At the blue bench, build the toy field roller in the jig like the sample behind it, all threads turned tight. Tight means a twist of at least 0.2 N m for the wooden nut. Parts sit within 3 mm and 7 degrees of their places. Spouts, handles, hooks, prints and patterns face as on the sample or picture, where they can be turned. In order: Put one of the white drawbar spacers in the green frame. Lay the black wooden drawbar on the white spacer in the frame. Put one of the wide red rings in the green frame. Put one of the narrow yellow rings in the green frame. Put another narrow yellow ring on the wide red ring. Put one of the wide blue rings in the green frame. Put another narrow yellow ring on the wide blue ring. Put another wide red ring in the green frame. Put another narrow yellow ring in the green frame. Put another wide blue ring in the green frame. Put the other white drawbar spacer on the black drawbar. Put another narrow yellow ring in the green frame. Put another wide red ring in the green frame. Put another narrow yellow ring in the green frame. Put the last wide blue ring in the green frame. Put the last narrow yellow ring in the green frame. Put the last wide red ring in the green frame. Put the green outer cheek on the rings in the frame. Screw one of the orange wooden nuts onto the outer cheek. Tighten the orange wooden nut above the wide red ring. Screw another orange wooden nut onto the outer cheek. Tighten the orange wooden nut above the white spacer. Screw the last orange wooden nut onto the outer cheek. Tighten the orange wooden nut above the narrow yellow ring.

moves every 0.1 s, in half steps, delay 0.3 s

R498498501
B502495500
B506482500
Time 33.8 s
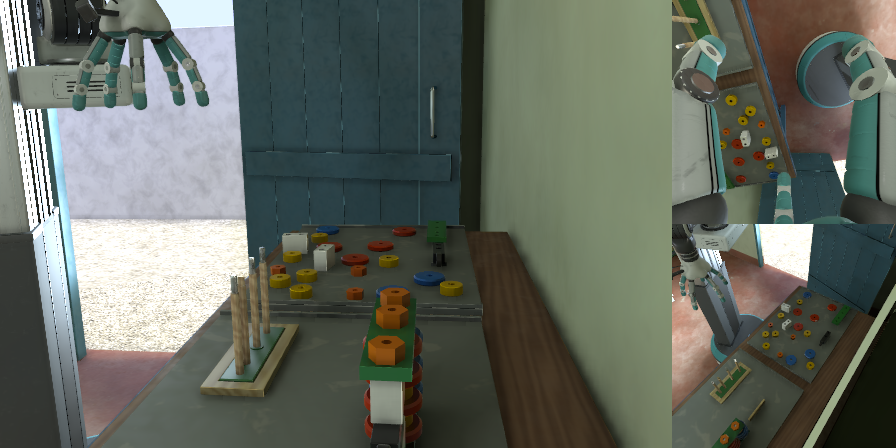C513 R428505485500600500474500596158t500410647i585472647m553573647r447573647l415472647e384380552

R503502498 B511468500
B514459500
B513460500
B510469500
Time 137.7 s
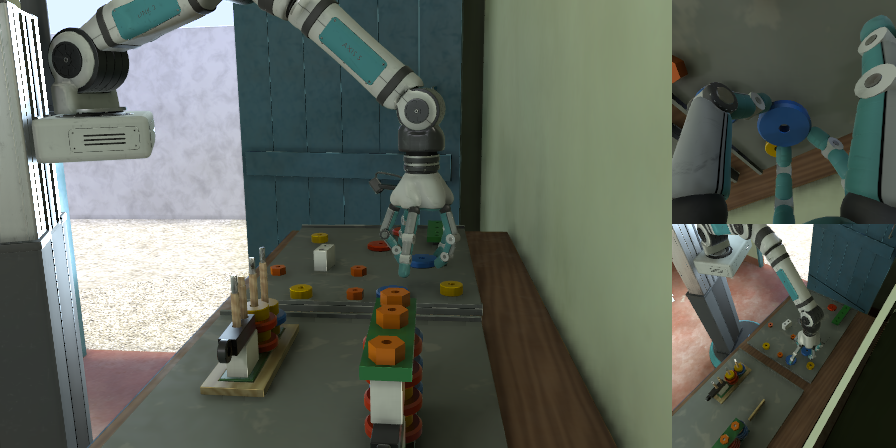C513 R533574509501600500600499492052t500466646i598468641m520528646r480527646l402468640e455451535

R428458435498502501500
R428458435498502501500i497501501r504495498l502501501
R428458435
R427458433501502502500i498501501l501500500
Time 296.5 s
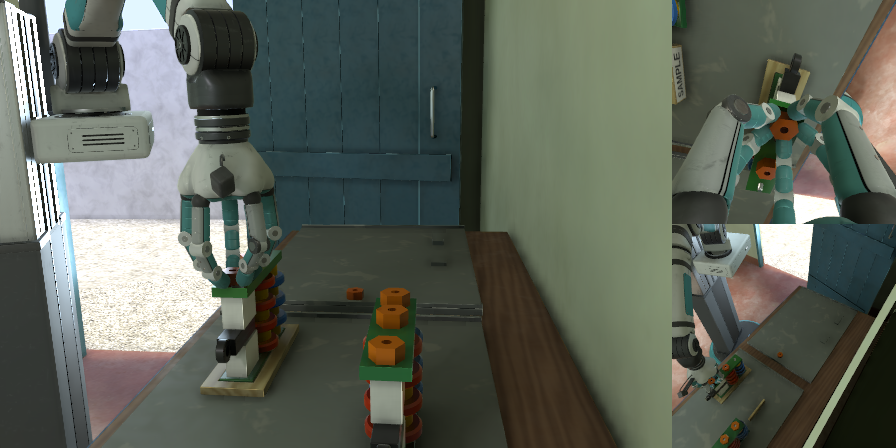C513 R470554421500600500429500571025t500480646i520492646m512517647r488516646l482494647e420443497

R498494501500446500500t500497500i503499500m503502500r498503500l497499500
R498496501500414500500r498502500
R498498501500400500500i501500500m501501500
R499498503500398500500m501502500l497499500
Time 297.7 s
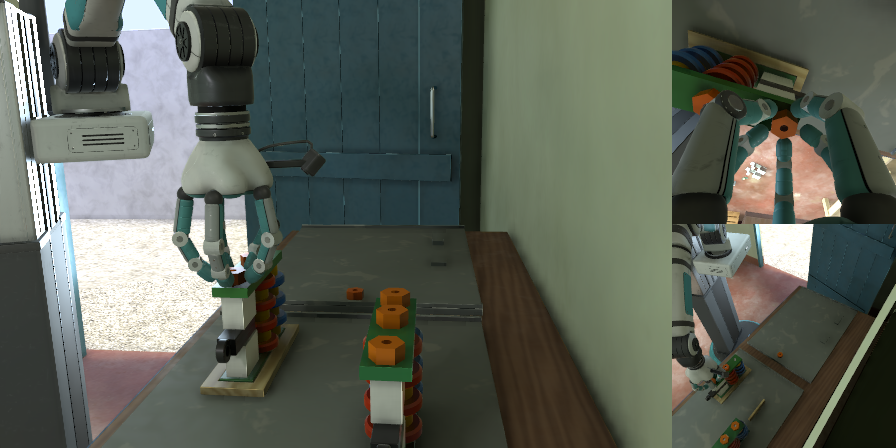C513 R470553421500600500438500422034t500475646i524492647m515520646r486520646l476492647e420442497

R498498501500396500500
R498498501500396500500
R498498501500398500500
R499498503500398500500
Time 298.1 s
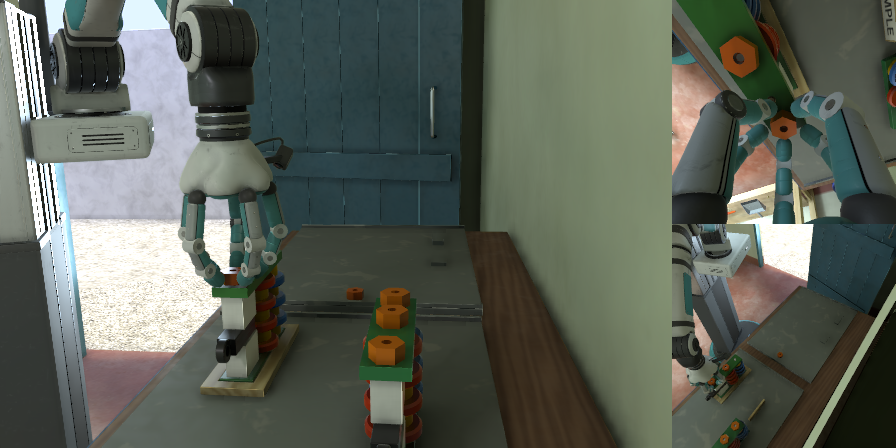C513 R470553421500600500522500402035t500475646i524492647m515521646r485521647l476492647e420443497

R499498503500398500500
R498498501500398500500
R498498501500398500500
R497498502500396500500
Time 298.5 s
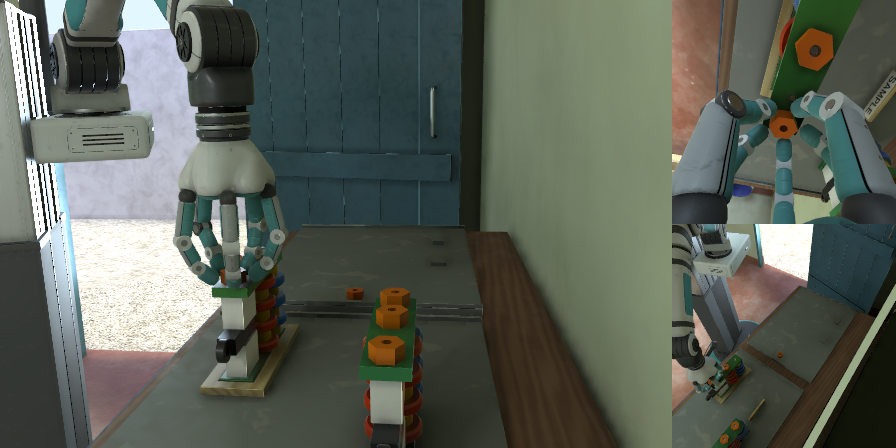C513 R470553421500600500579500438035t500475646i524492647m515521646r485521647l476492647e420443497

R498498504499396498500
R499496503499398498500
R498496501500398500500
R498498501498398501500
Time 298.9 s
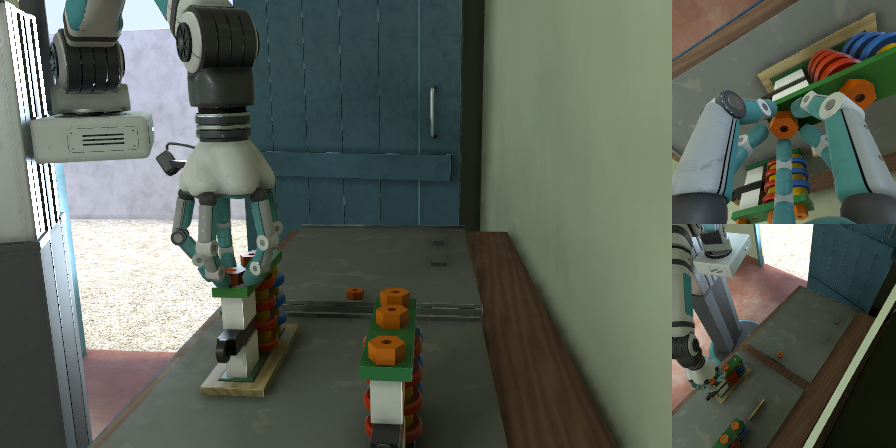C513 R470553421500600500597500523035t500475646i524492647m515521646r485521647l476492647e420442497

R498500501500398500500
R499498503500396500500
R498498501500396500500
R498496501500398500500
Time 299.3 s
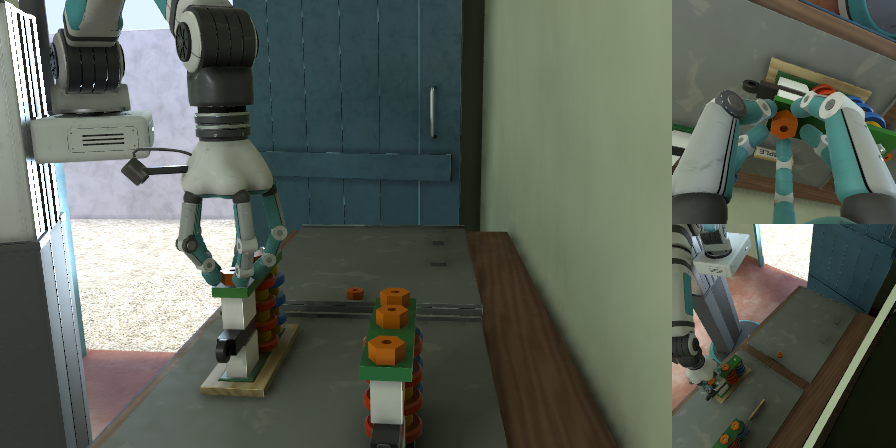C513 R470553421500600500553500585035t500475646i524492647m515521646r485521647l476492647e420443497

R498498501500398500500
R499498503499424498500
R499498503499468498500
R498498501500494500500
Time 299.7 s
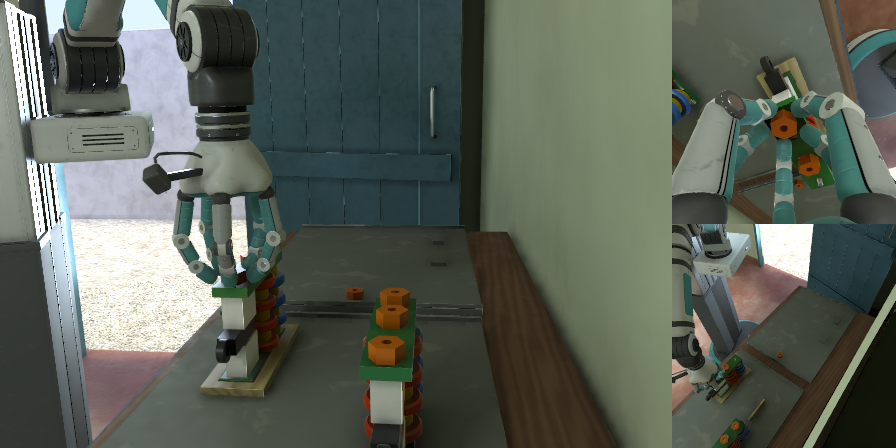C513 R470553421500600500477500597035t500475646i524492647m515521646r485521647l476492647e420443497

R498498501
Rr501499500
Rt500503501i496501500m498498501r503496500l504501500
R498500501t500504501i495502500m497497501r503495500l505502500
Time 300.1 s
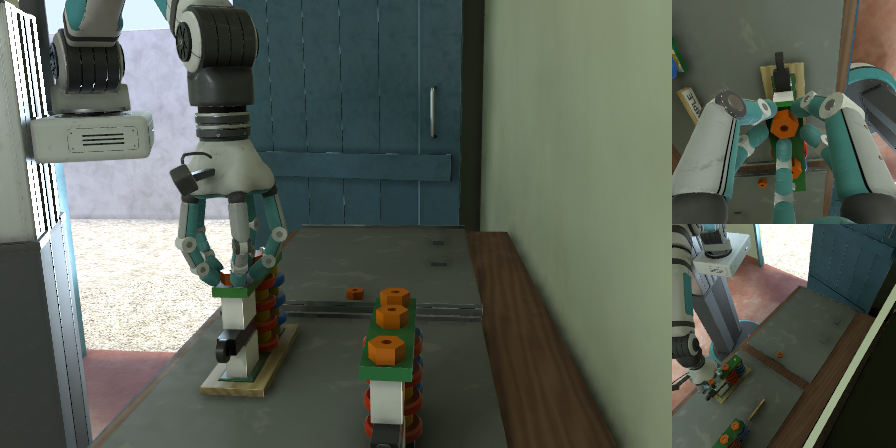C513 R470553421500600500463500593035t500475646i524492647m515521646r485521647l476492647e420443497

R498502501t500505500i495502500m497496500r503495500
Rt500506500i495502500m496495500r503496500l505502500
R498498504500506500500t500503498i497501498m498497498r502497498l503501498
R498498504500512500500t500505497i493502496m496494496r505493495l508502496
R498498501500538500500t500506496i492503495m495494495r506492494l509503495
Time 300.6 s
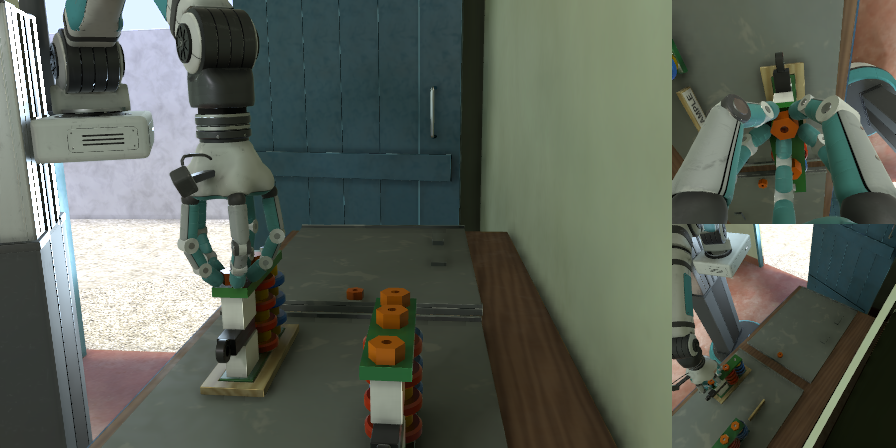C513 R470553421500600500463500593027t500479647i520494647m513518647r488517647l479494647e420443497

R498496501500576500500i493503496r504493496l508502496
R498496501500596500500
R498496501500602500500t500506497i492503496r504491495l510502495
R498496501500604500500t500507496i491504495m493493495r505490494l511502494
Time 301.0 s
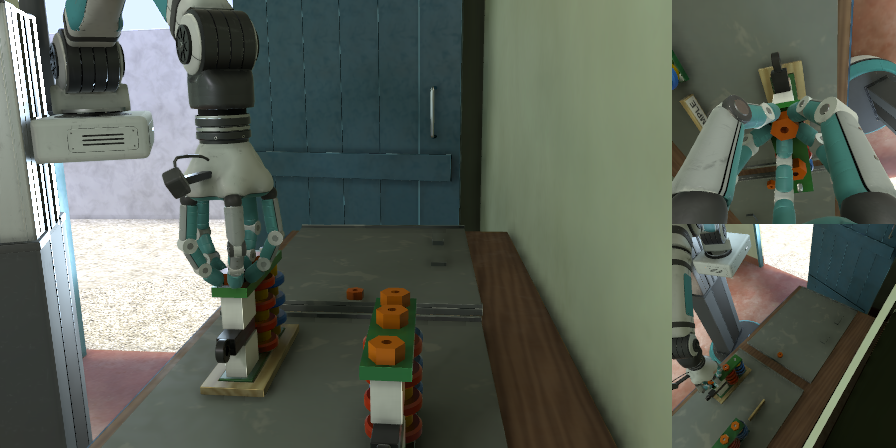C513 R470554421500600500485500599024t500480646i518494646m512515646r489516646l480494646e420443497

R499496503498604501500t500508496i490504495r506489494l512503494
R499496503498602501500
R498496501500602500500
R498498501500604500500r505489494l512502494
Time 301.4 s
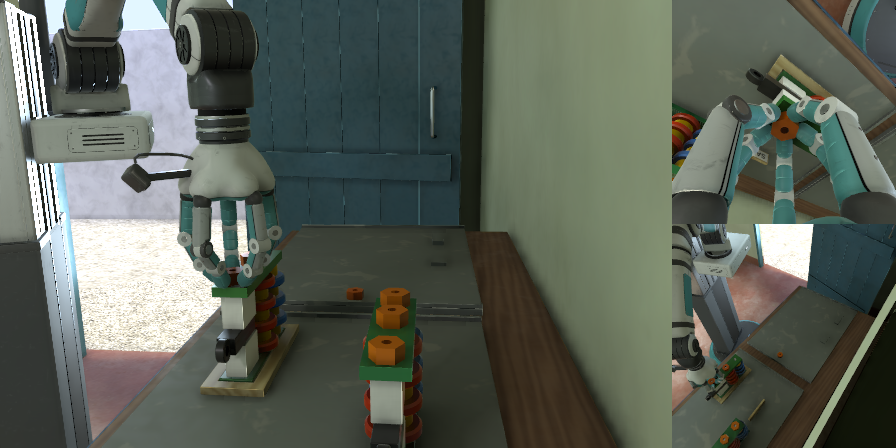C513 R469554421500600500559500581023t500480646i518494646m512516646r489516646l481494646e420443497

R498498501500604500500
R499496503499602498500
R498496501499602498500
R498496501500602500500
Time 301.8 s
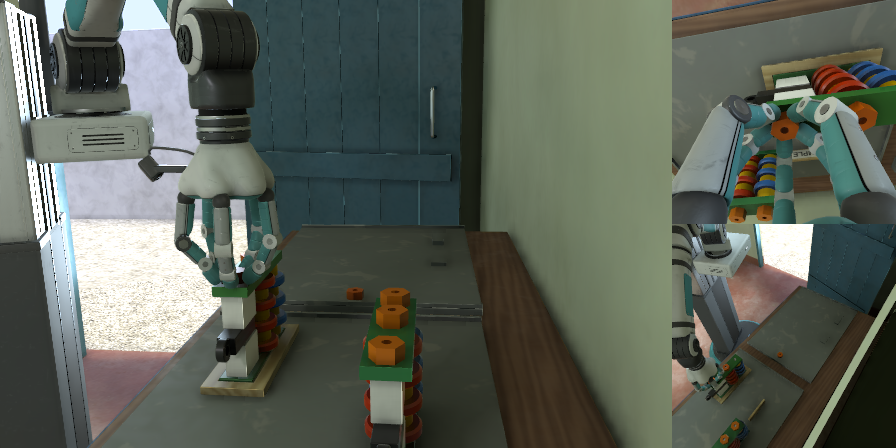C513 R469554421500600500597500524023t500480646i518494646m512515646r489516646l481494646e420443497

R498496501500604500500
R499496503500604500500
R499496503500602500500
R498498501500602500500
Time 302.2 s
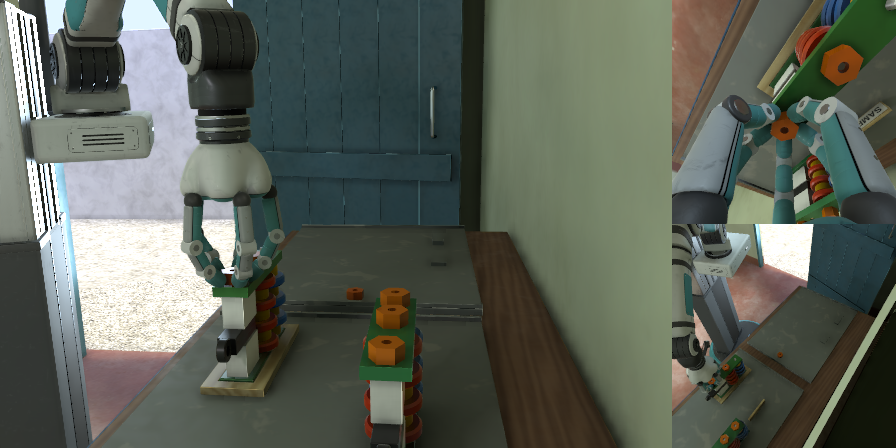C513 R470554421500600500586500449023t500480646i518494646m512516646r489516646l481494646e420443497

R498498501499602498500
R497496502499604498500
R497496502500604500500
R498496501500602500500
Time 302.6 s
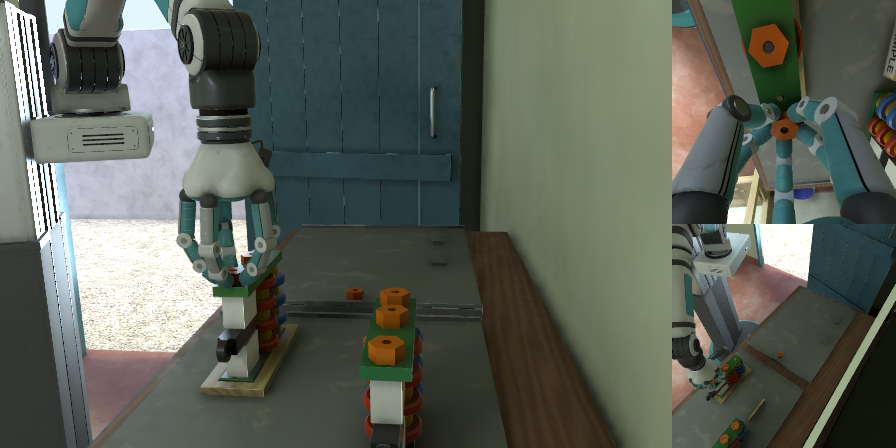C513 R470554421499600500524500403023t500480646i518494646m511515646r489516646l481494646e421443497

R501496502500602500500
R499496503499604498500
R498498501499604498500t500507497i491504495m494494496r504489495l511502494
R498498501500602500500t500508496i490504494m493494496r504488494l512502494
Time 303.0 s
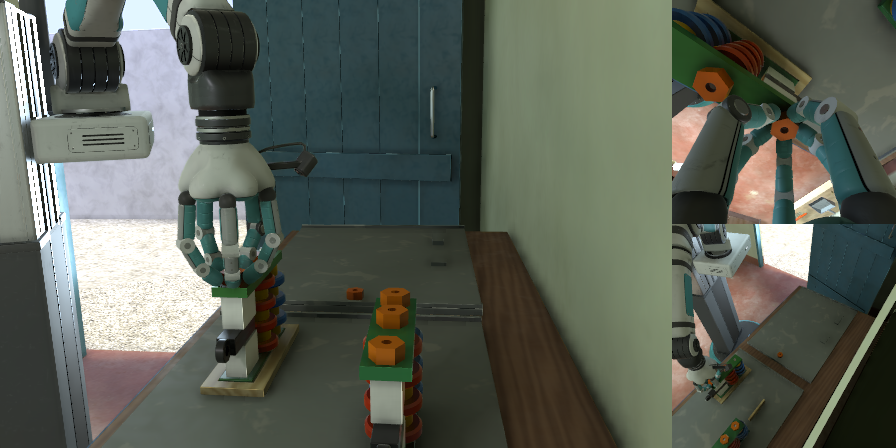C513 R469554421500600500448500415023t500480646i518494646m512515646r489516646l481494646e420443497

R498496501500602500500t500507496i491504495m494494496r504489494
R498496501500604500500t500505498i494503497m496497498r502492496l509501496
R498496501500604500500
R499496503499604498500
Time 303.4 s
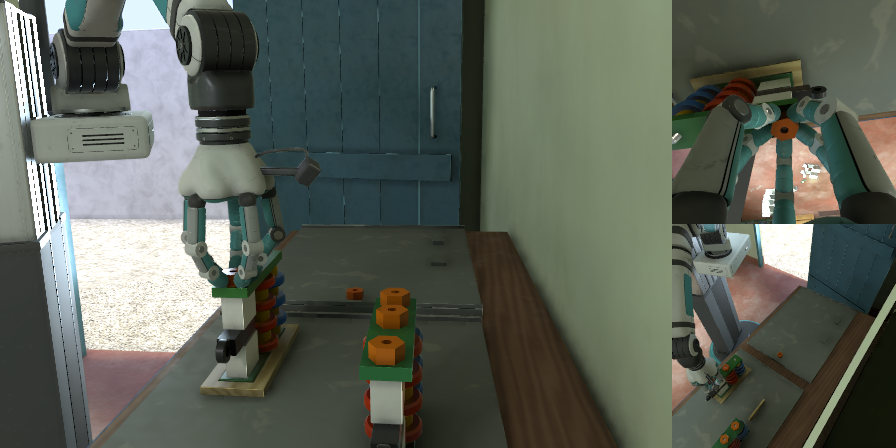C513 R470554421500600500403500477023t500480646i518494646m511516646r489516646l481494646e420443497

R498498504500590500500t500506497i493502496m496496497r503491496
R497498502500550500500t500507497i492503496m495495497r503490496l511502495
R498498501t500505497i493502496m496496497r502491496l509502495
Rt500506497r503491496l510502495
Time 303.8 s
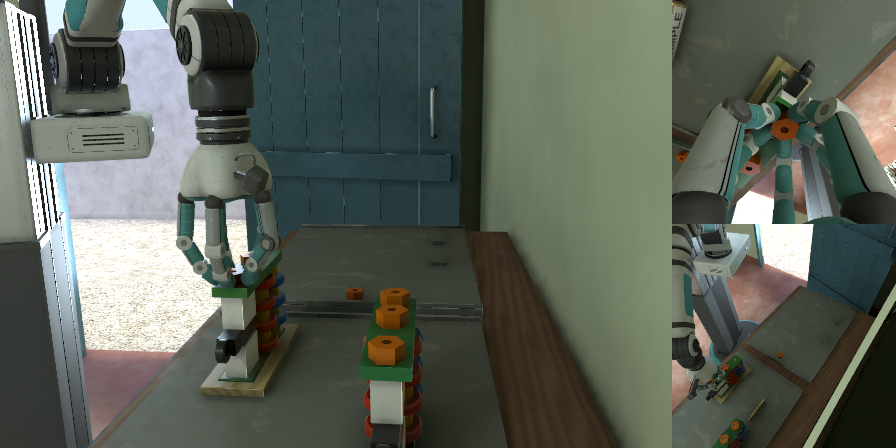C513 R470554421500600500415500553024t500480646i519494646m511516646r488516646l481494646e420443497

Ri492503496m495495497r503490495l511502494
Rt500505498i494502497m497497498r502493497l507502496
Rt500501499i499500499m499499499r501498499l502500499
Rt500499500i501500500m500501500r500501500l499500500
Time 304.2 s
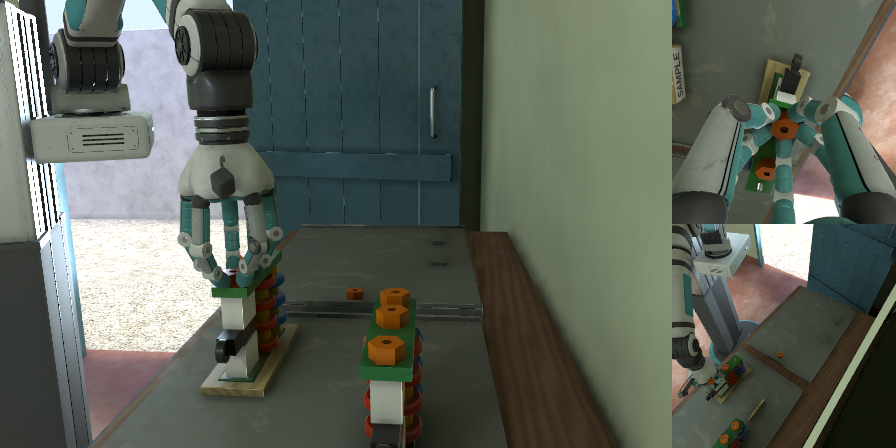C513 R470554421500600500429500571024t500480646i519494646m511516646r488516646l480493646e420443497

Rm501501500r499501500
R499496503t500499500i501500500r499501500l499500500
R499494503t500499500m501501500r499501500
R499494503500486500500t500497500i503499500m502503500r498502500l497499500
R498496501500448500500
R498496501500412500500m501501500l498499500
R498498501500400500500t500499500m501501500r499502500
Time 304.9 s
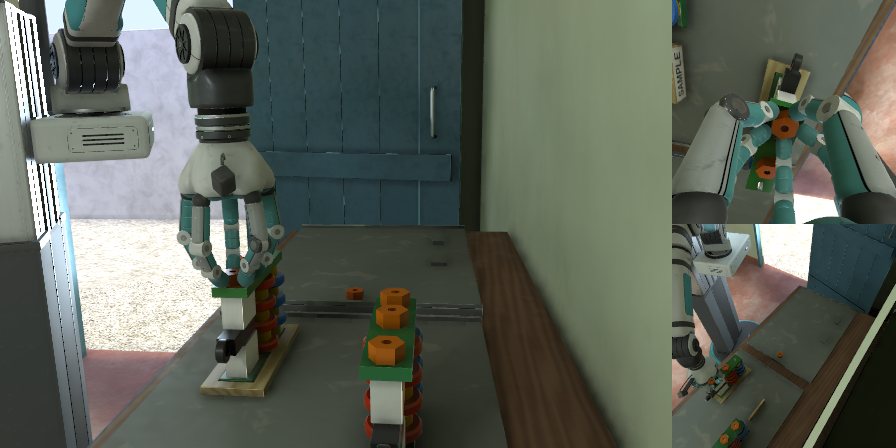C513 R470553421500600500428500569028t500478646i521493646m513518646r487518646l479493646e420443497

R498498501500398500500i501499500l499500500
R498498504500396500500t500499500
R498498504500398500500i501500500
R498498501500398500500
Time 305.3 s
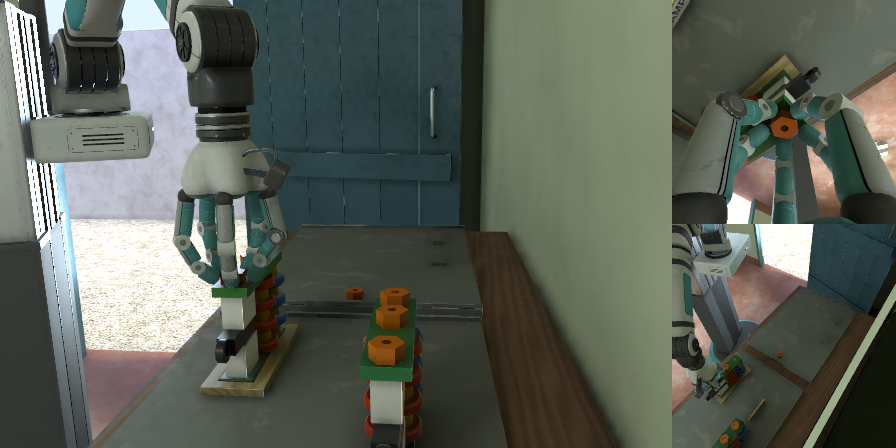C513 R470553421500600500400500502033t500475646i523493646m514520646r485520646l476492646e420443497

R498498501499396498500
R498498501499398498500
R498496501500398500500
R498498501500396500500
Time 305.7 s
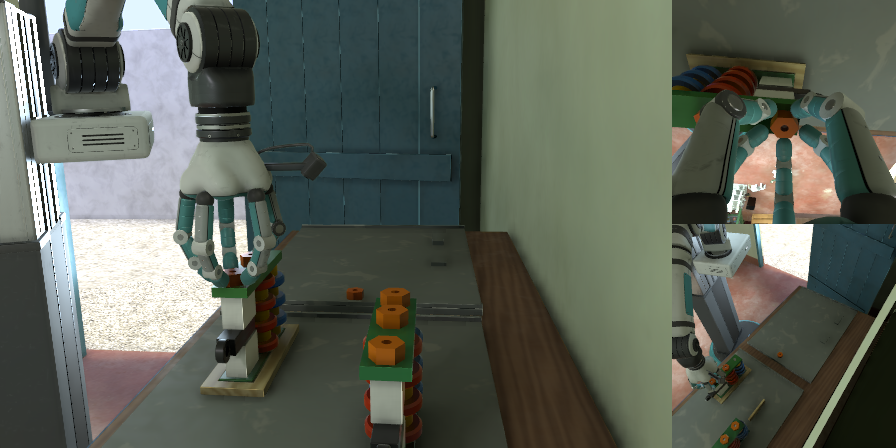C513 R470553421500600500422500437034t500474646i524492646m515520646r485520646l476492646e420443497

R499498503500398500500
R499498503500398500500
R498498501500396500500
R498498501500398500500
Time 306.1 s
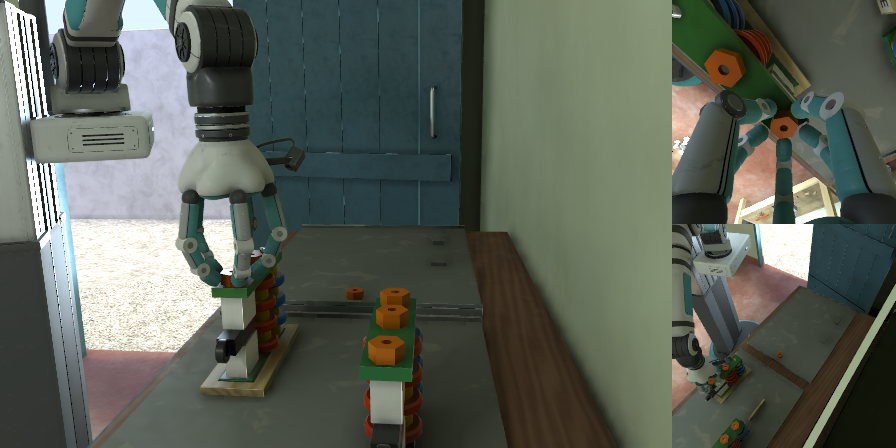C513 R469553421500600500490500401035t500474646i524493646m515520646r485520646l476492646e420442497

R498498501500398500500
R499498503500396500500
R499498503500398500500
R498496501500398500500
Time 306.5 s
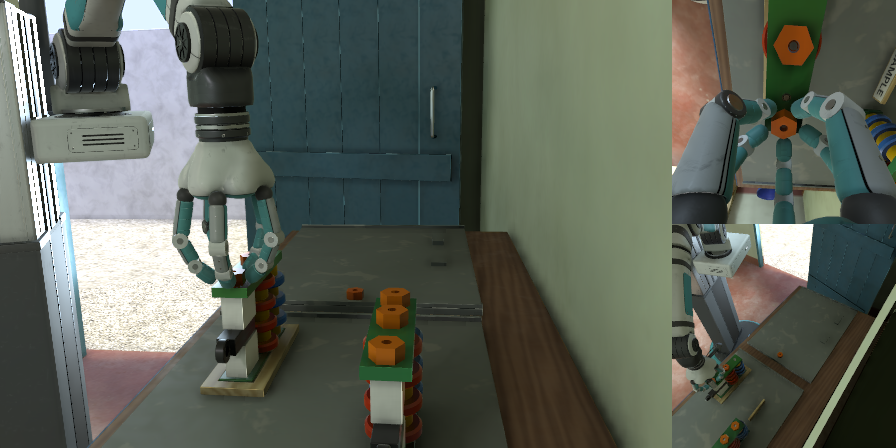C513 R470553421500600500563500422035t500474646i524493646m515520646r485520646l476492646e420443497

R498498501500398500500
R498498501499398498500
R499498503499396498500
R498496504498396501500
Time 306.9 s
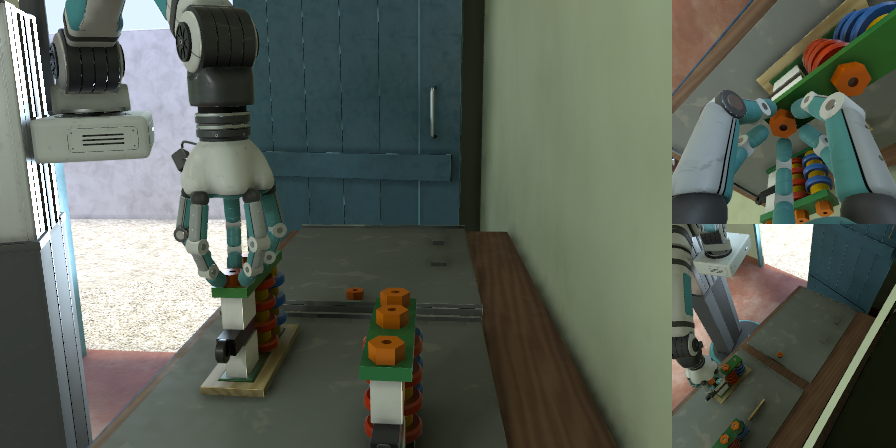C513 R470553421500600501600500490035t500474646i524493646m515520646r485520646l476492646e420443497

R498498501498398501500
R498498501500406500500
R498498501500442500500
R498498501500480500500
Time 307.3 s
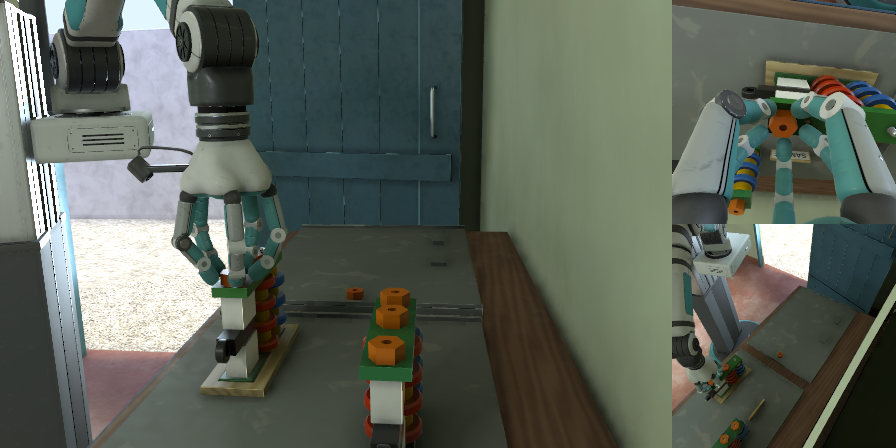C513 R470553421500600500570500571035t500474646i524493646m515520646r485520646l476492646e420442497

hold
hold
R499500503500506500500t500501500i499500500r501499500l501500500
R499504503500512500500t500505500i496501500m498497500r503496500l505501500
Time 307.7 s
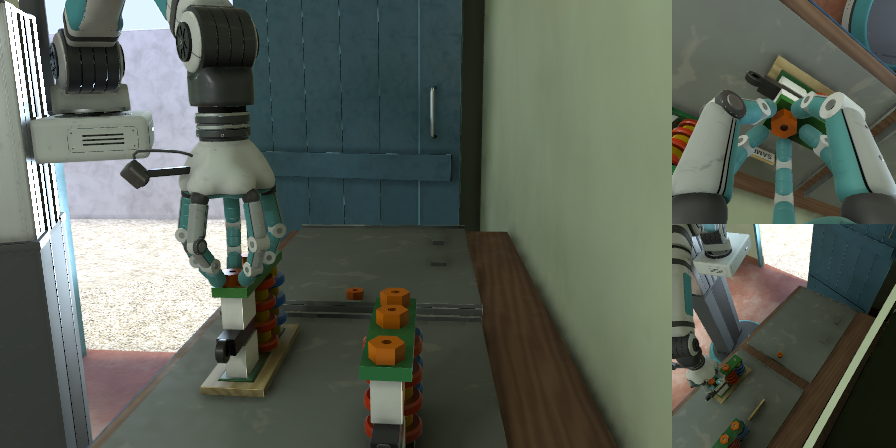C513 R469553421500600500549500587035t500474646i524493646m515520646r485520646l476492646e420443497

hold
Rt500505500i496501500r503496500l505501500
Rt500505500i496501500m498497500r503496500l505502500
R497500502500506500500t500499500i496501500r500499500
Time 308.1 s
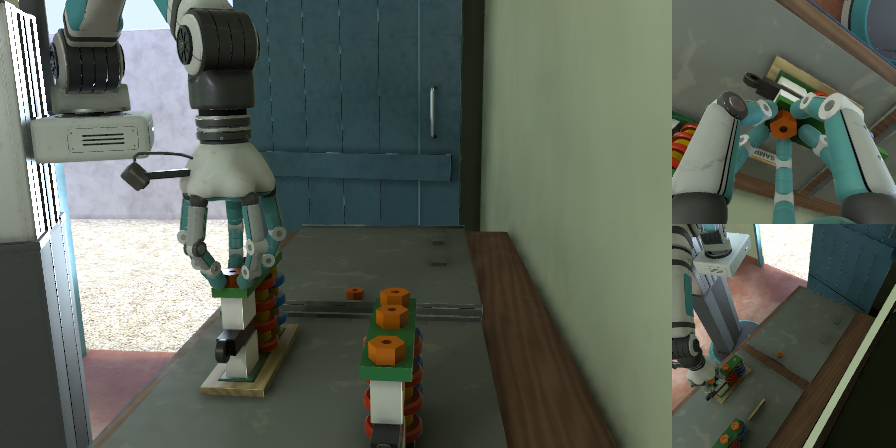C513 R470554421500600500554500584030t500477646i522493646m514519646r487519647l478493647e421443497

R497502502500538500500t500501499i499500499m499500500r501498499l502501499
R498502501500574500500t500507496i492503495m495494496r506492495l509502495
R498504501500590500500t500513494i485506491m490487492r510485491l517504491
R499502503500592500500t500515492i480508488m488483488r512482488l521505488
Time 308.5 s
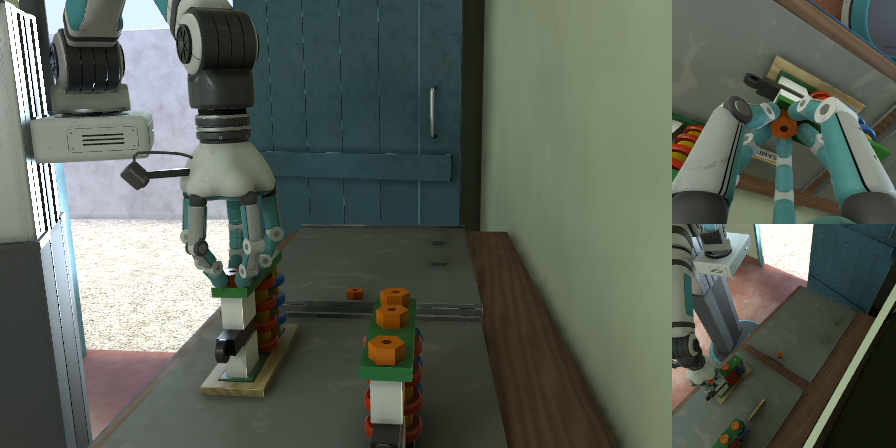C513 R470554421500600500564500577026t500479647i519493647m513517647r488517647l481495647e420443497

R498502504500590500500l519505488
R498502504500590500500
R498502504500592500500i481509489
R499502503500592500500i482509489l518504489
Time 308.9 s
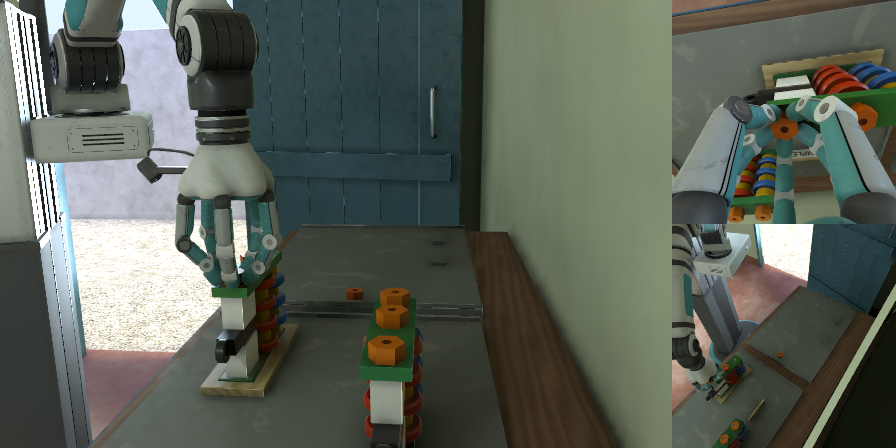C513 R470554421500600500598500519022t500482646i518492646m512516646r490515646l483496646e420443497

R499502503500592500500
R499502503500592500500
R499502503500592500500i482510489m490483489r509483489l518503489
R500502504500590500500
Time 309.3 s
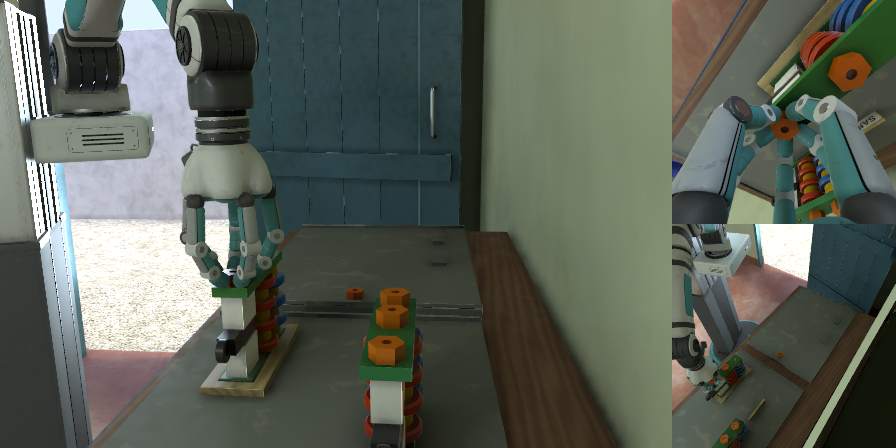C513 R469554421500600500591500460022t500482646i518492646m511517646r490515646l483496646e420443497

R500502504499580498500i483512489m490483489r508482489
R499502503499568498500i483513489l518501490
R499502503500556500500
R499502503500546500500i483515488l516499491
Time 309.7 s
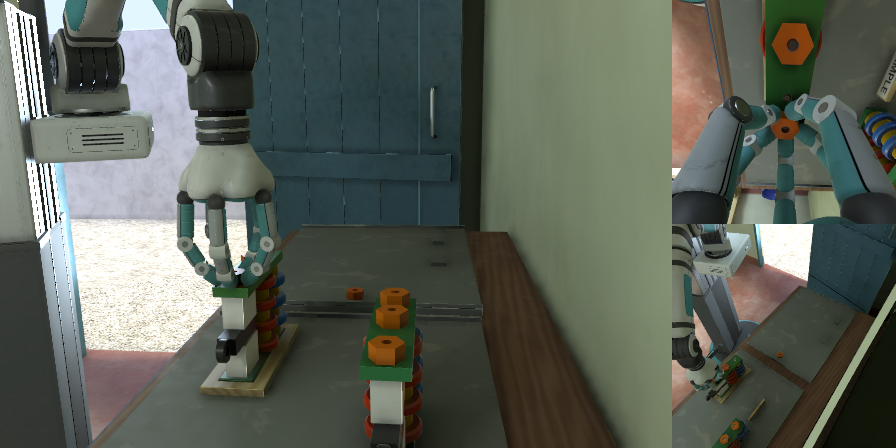C513 R469554421500600500546500411021t500482645i518490646m512516646r491515646l484498645e421443497

R499502503500534500500
R499502503500524500500i483518488m485486489r506483490l515497492
R501502502500514500500
Rt501513493i483520487m483486488r505482490l515496493
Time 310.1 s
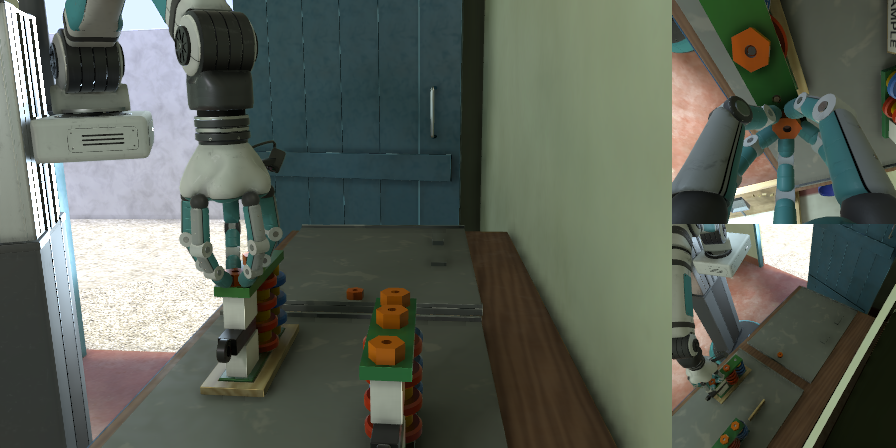C513 R469554421500600500509500400021t500482645i518489646m516515646r492515645l485498644e420443497

hold
Rt501513493i483521487l515495493
Rt501510495i485514490m488489492r505487493l511497495
Rt500503499i495505498m496496498r501495498l504499499
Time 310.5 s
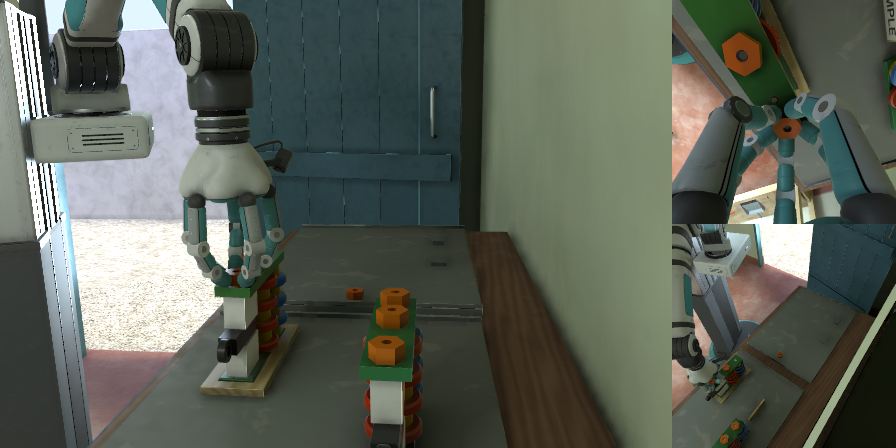C513 R470554421500600500502500400021t500482645i519489646m515515646r492515645l485498644e420443497

Rt500499500i500499500m501500500r500501500l500501500
Rl499500500
Rt500499500i501500500m500500499r499501500
Rm500501500l499500500
Rt500497500i503500500m501503500r498502500l497499500
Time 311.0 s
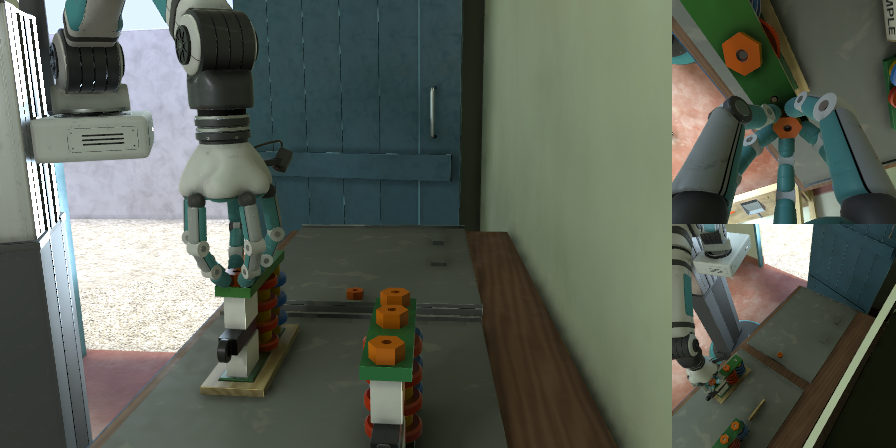C513 R470554421500600500501500400024t500481646i520488647m516516646r492516646l484497645e420443497

Rt500492500i508501500m503507500r493507500l491496500
Rt500487501i512501500m504511500r489510501l489495501
Rt500487501i512501500m504511500r489510501l491495501
Rt500490501i511502501m503510501r495504501
R498500504t500492501i502502501m499501501r499500501l497498501
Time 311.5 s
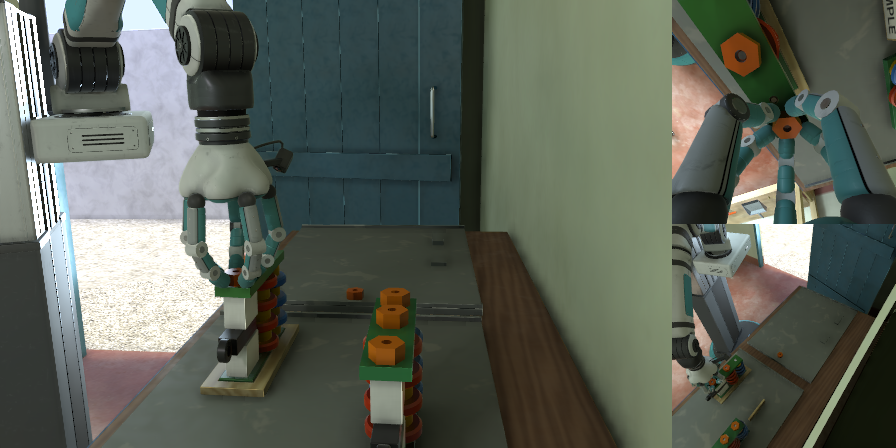C513 R470554421500600500501500400029t500478645i522488646m517518646r490518645l481496645e420443497

Ri497501501m498497501
Rt500497501
Rt500498502i496500500r501499500
Rt500499502
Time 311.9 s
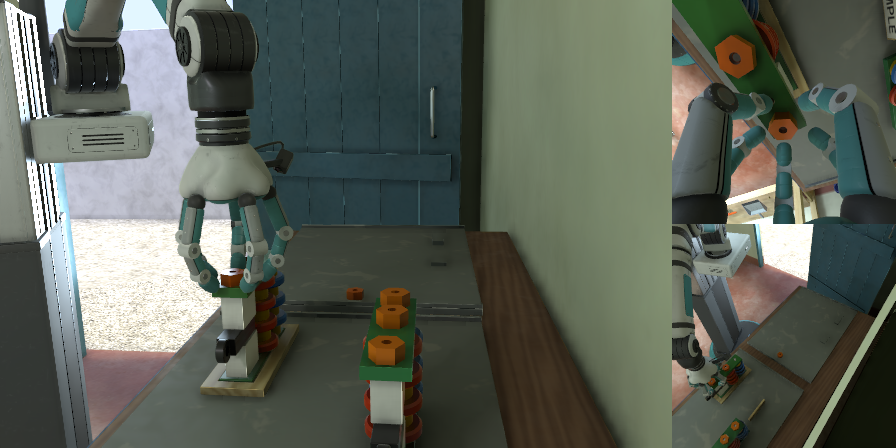C513 R469554421500600500501500400051t500466645i533490647m520528647r481526647l472491646e420443497

Rt500500502m499499500
hold
Rt500501501
hold
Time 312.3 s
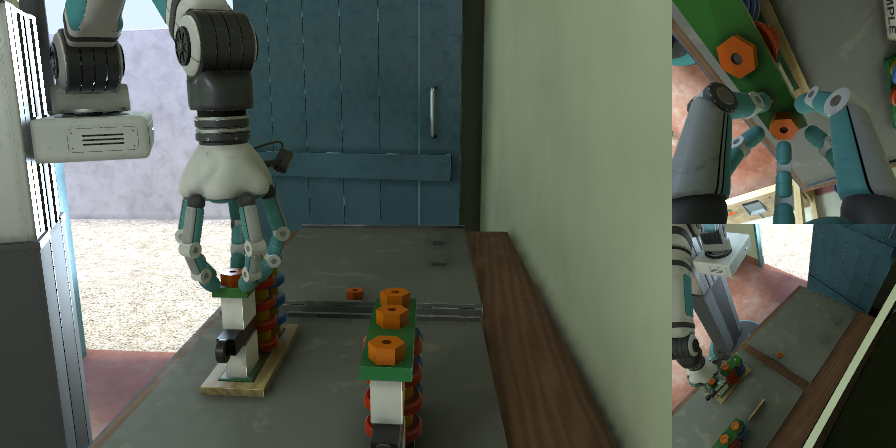C513 R469554421500600501501501400048t500466647i529490647m518525647r482525647l471491647e420443497

R498502501t500501501
R498500501t500502500
hold
R498498501t500502499
R498492501t500502499
R499486503
R499482503
R498486501
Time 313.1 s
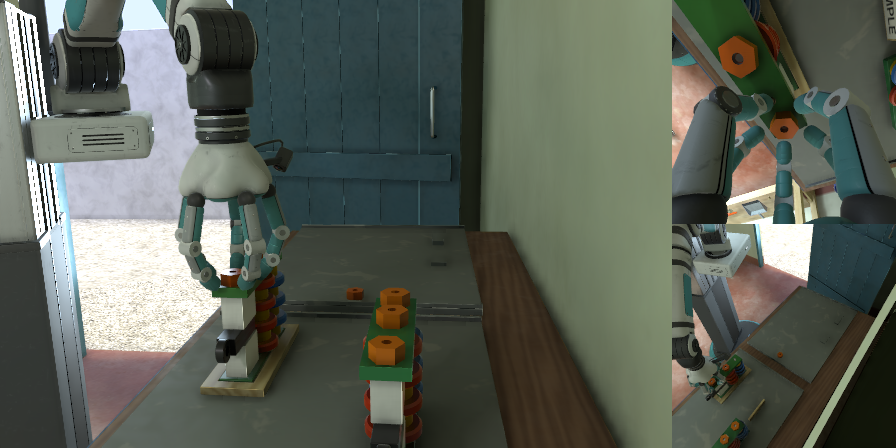C513 R469553421500600501501501400045t500469647i529490647m518525647r482525647l471491647e420443497

R498494501
hold
hold
hold
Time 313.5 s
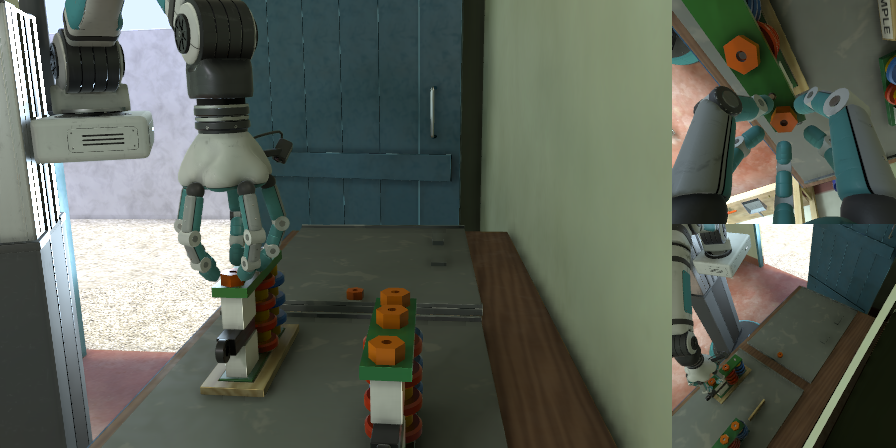C513 R469551421500600500501500400045t500469647i529490647m518525647r482525647l471491647e420442497

R500480507i501500500
R505464516500496500500
R520470542500482500500
R532486570500470500500
R538496582500466500500
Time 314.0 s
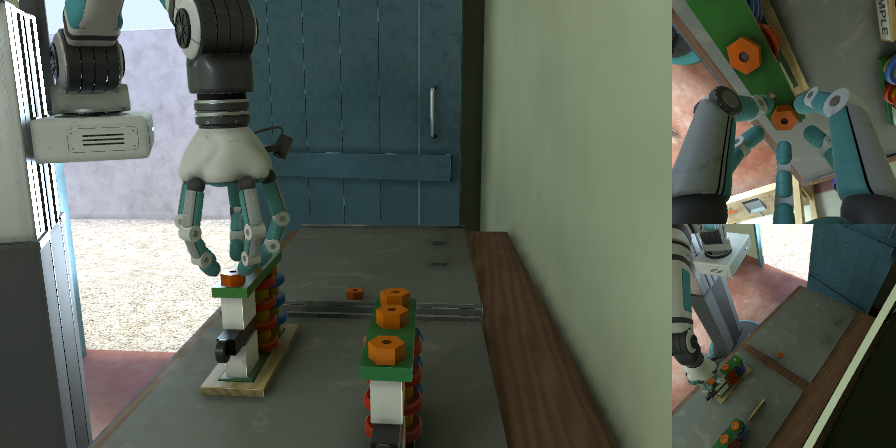C513 R470548422500600500501500400045t500469647i529490647m518525647r482525647l471491647e420441498

R540502586500464500500
R540508586500464500500
R539514584500464500500
R539520584500464500500
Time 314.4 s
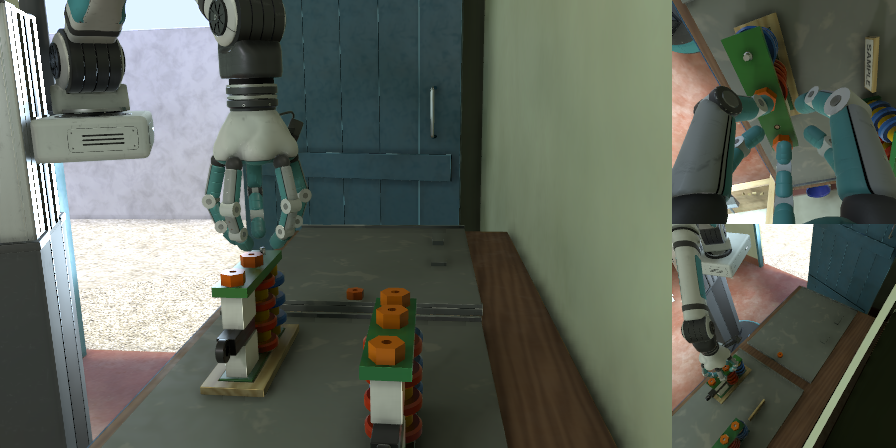C513 R478546439500600500527500404045t500469647i530490647m518525647r482525647l471491647e422432508

R539526587500464500500
R539532587502464499500
R539540584502464499500
R539544584500466500500
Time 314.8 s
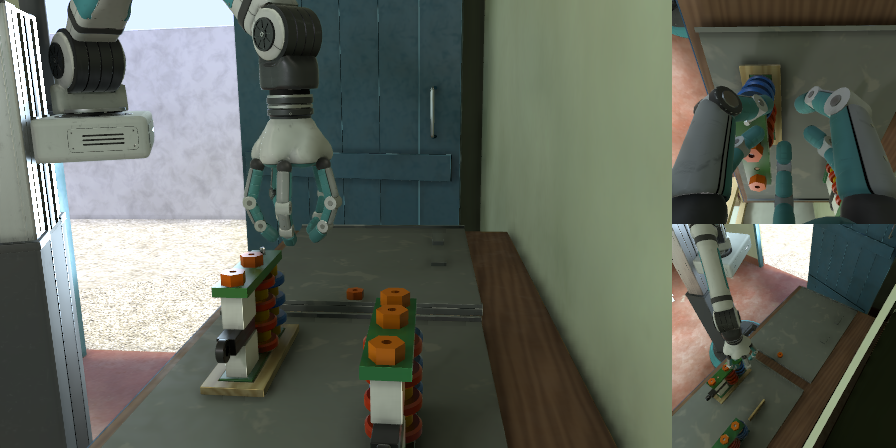C513 R488551458500600499553500415045t500469647i530490647m518525647r482525647l471491647e427429516

R537546585500466500500
R537546585502464499500
R538548582502464499500
R535554575499468498500
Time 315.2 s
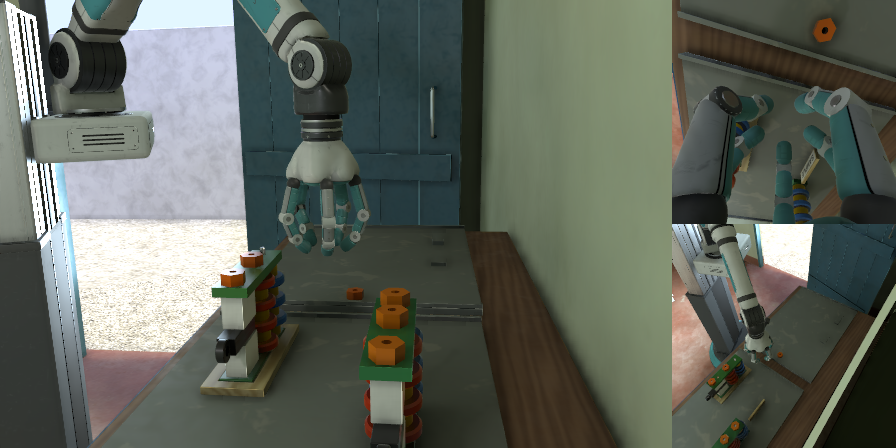C513 R497561477499600500574500433045t500469647i530490647m518525647r482525647l471491647e434431522

R527558561500474500500
R515552538502484499500
R505540516
R498520504
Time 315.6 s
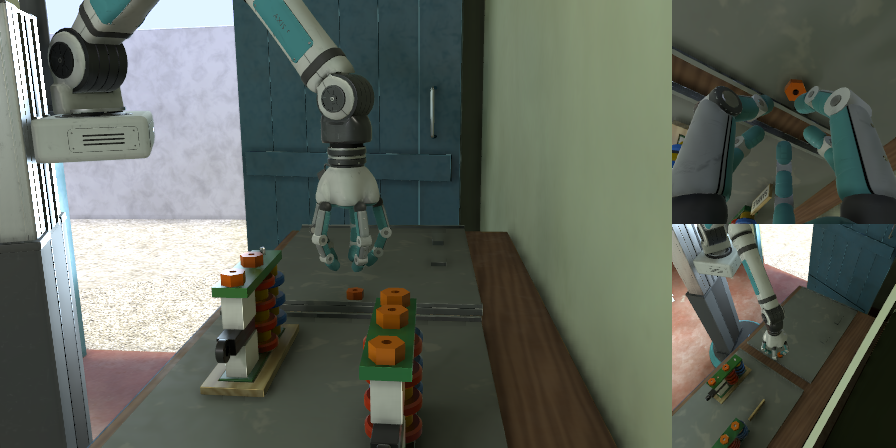C513 R504573493499600500588501453045t500469647i530490647m518525647r482525647l471491647e443437527

R497504499
hold
hold
hold
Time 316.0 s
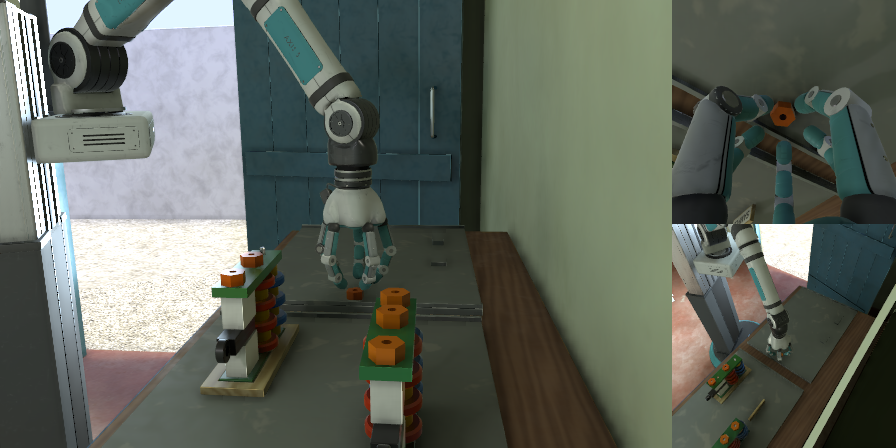C513 R505579495500600500589500455045t500469647i530490647m518525647r482525647l471491647e445440527

hold
hold
R497498499
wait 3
R497500502t500504500i496501500m498497500r502497500l503501500
R498502504t500503499i497501499m498497499r502497499l503501499
R499504506t500507497i490503496m494491496r506491496l510503496
R498506504t500502500i498501500m499498500r501498500l502500500
